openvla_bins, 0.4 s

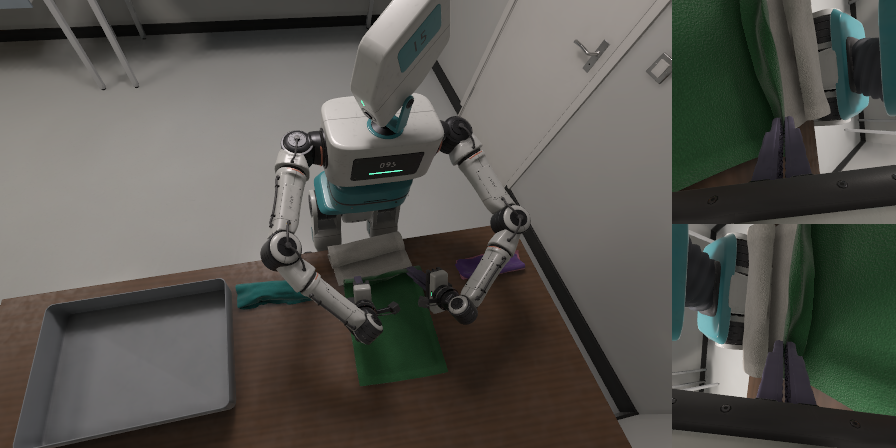R 73 191 1101, -4 -31 95, 8 95 31, 4. L 258 162 1131, -34 -28 90, -8 -94 -32, 4. Base. Camera 1888, 6 -51 -86

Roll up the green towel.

130 140 125 147 127 132 3 130 140 125 147 123 129 3 128 128 128
